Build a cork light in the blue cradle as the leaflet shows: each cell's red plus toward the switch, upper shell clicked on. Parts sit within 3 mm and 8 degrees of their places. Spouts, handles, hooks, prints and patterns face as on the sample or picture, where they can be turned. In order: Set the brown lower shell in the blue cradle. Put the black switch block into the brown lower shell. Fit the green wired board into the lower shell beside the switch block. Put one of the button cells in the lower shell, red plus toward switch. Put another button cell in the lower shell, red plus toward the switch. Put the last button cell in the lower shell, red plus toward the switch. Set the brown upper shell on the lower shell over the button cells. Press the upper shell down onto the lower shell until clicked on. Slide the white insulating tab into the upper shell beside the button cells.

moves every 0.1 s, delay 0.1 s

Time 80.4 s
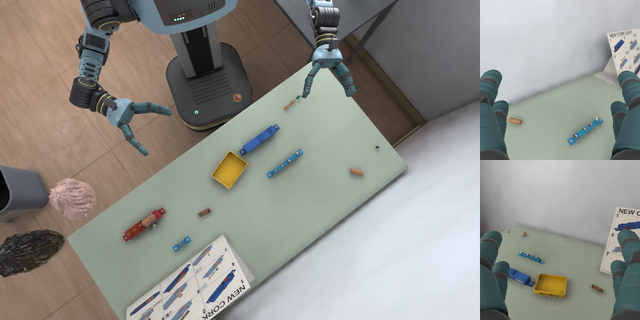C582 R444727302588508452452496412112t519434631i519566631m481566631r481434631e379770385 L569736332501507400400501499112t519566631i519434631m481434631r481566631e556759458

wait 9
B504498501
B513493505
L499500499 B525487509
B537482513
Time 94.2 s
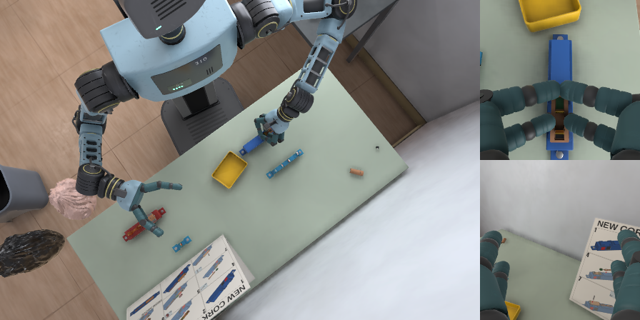C582 R454727248593509463463496407112t519434631i519566631m481566631r481434631e379770323 L524797313451580465441499581000t519506608i519493608m481488609r481512609e578733401

L498506500509501489500
L499504499505500493500
L499503500
L498502500
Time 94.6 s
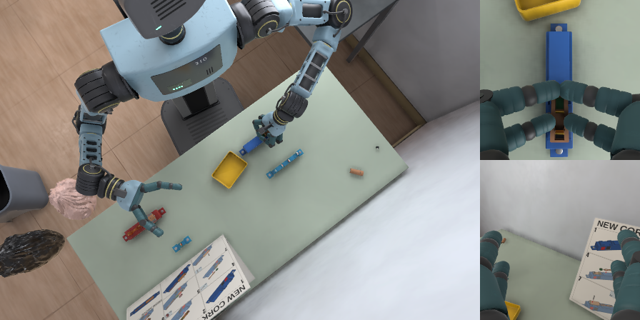C582 R454727248593509463463496407112t519434631i519566631m481566631r481434631e379770323 L524799312461588473442499581000t519506608i519493608m481488609r481512609e576740396

L499502501499500502500
L500501501497500503500
L500502501496500505500
L500502502496500506500
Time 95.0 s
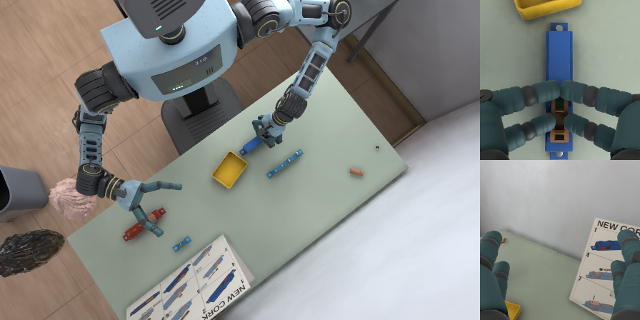C582 R454727248593509463463496407112t519434631i519566631m481566631r481434631e379770323 L524800312459587472442499581000t519506608i519493608m481488609r481512609e576740397

L500501502497500504500
L500500501498500502500
hold
hold
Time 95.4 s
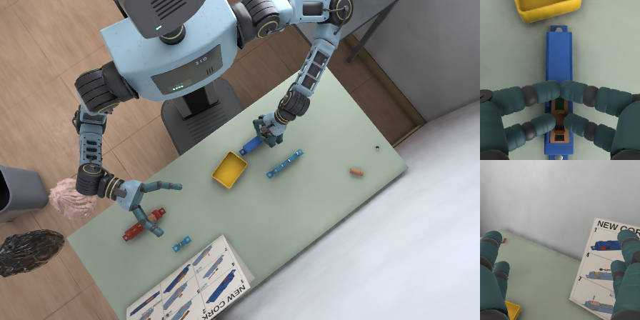C582 R454727248593508463463496407112t519434631i519566631m481566631r481434631e379770323 L524800313455584469442499581000t519506608i519493608m481488609r481512609e577738399

hold
Lt500501500i500500499
Lt500505500i500496500m500499499r500501499
Lt500510501i500491501m500495500r500505500
Lt500510501i500490501m500494500r500506500
hold
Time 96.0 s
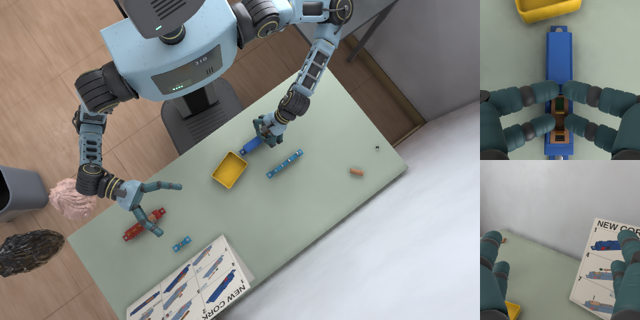C582 R454727248593509463463496407112t519434631i519566631m481566631r481434631e379770323 L524801313455584469442499581009t519513609i519488609m481486609r481514609e577738399

hold
Li500498500
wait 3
L500497501
L500494501
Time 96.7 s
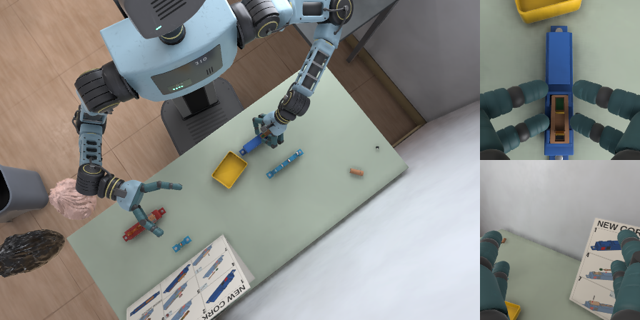C582 R454727248593509463463496407112t519434631i519566631m481566631r481434631e379770323 L524801313455583469442499581020t519518609i519482609m481482609r481518609e577738399

L501490500
L504487500500499500500
L514488498500497500500
L525490497500494500500
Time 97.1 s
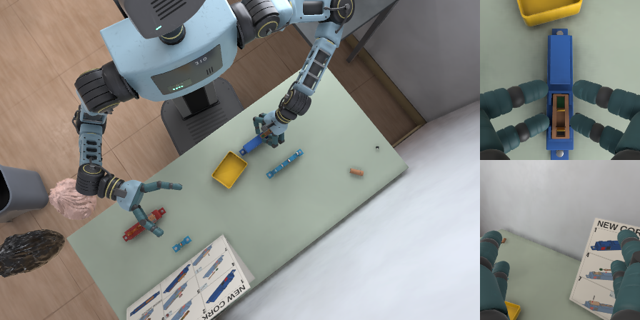C582 R454727248593508463463496407112t519434631i519566631m481566631r481434631e379770323 L524798312455584469442499581020t519518609i519482609m481482609r481518609e578736399

L540494495500491500500
L551498493499489500500
L559499492499487500500
L563499491499487500500
